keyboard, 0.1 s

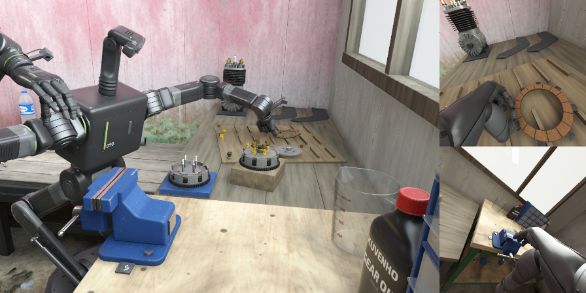R -368 237 821, 30 94 -17, 82 -35 -46, 96, tips 15 -12 123, 21 106 124, 4 106 125, -13 107 122, -28 104 102. L 264 527 1603, 40 91 7, 12 2 -99, 0, tips 18 -36 106, 19 -56 108, 6 -43 72, -10 -40 64, -21 -39 57. Base. Camera 541, 1 34 94, 100 -2 0

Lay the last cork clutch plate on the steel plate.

-
